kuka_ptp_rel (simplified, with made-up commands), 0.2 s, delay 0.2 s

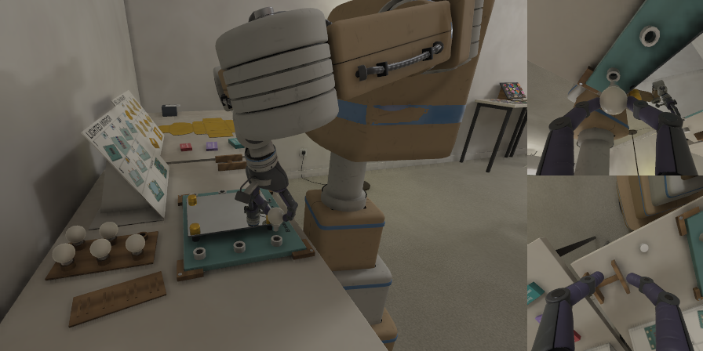R joints 122 70 -124 141 -80 3 87, 241 -380 172, 0 0 -100, 33 95 0, 31, tips 0 -24 146, 0 24 147. L joints 79 37 -95 127 -70 0 -42, 224 148 105, -23 -28 -93, 77 -64 0, 30, tips 0 22 146, 0 -25 146. Torso joints 549. Base. Camera 309 679 425, -10 -91 -39, -99 10 1

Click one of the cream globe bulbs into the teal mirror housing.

L: GRIP(15.7)
